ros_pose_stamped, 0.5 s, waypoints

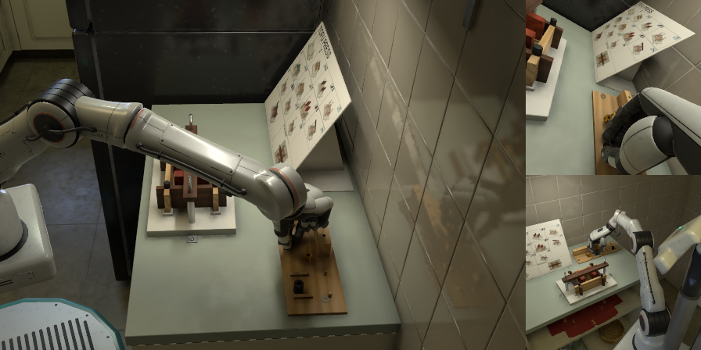R 673 -331 30, 4 3 -100, 76 65 5, 9, tips 22 50 176, 33 80 178, 9 82 177, -14 58 85, -30 58 77. Base. Camera 204 -1141 950, 34 70 -62, 91 -41 3
pose: {position: {x: 0.6733, y: -0.3313, z: 0.0304}, orientation: {x: 0.420, y: 0.907, z: 0.022, w: 0.010}}
gripper: {position: 0.0095}
thumb: {thumb_x: 0.0221, thumb_y: 0.0503, thumb_z: 0.1760}
index: {index_x: 0.0335, index_y: 0.0797, index_z: 0.1780}
middle: {middle_x: 0.0090, middle_y: 0.0824, middle_z: 0.1773}
ring: {ring_x: -0.0136, ring_y: 0.0577, ring_z: 0.0847}
little: {little_x: -0.0303, little_y: 0.0579, little_z: 0.0766}
base: {forward: 0.0000, left: 0.0000, turn_left: 0.000}

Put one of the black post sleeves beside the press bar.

pose: {position: {x: 0.6609, y: -0.2848, z: 0.0651}, orientation: {x: 0.419, y: 0.907, z: 0.022, w: 0.010}}
gripper: {position: 0.0000}
thumb: {thumb_x: 0.0221, thumb_y: 0.0573, thumb_z: 0.1740}
index: {index_x: 0.0327, index_y: 0.0762, index_z: 0.1769}
middle: {middle_x: 0.0089, middle_y: 0.0791, middle_z: 0.1762}
ring: {ring_x: -0.0142, ring_y: 0.0604, ring_z: 0.0792}
little: {little_x: -0.0304, little_y: 0.0593, little_z: 0.0725}
